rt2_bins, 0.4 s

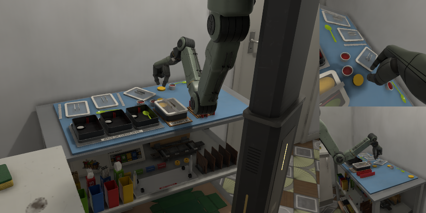R 575 -275 937, 4 1 -100, 100 3 4, 6, tips 19 38 149, 21 75 150, 8 53 90, -13 48 80. Base. Camera -414 986 1599, 55 -70 -45, -78 -62 1

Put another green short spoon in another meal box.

0 141 55 121 127 131 82 241 128 128 128 128 128 128 128 128 128 128 128 128 128 128 128
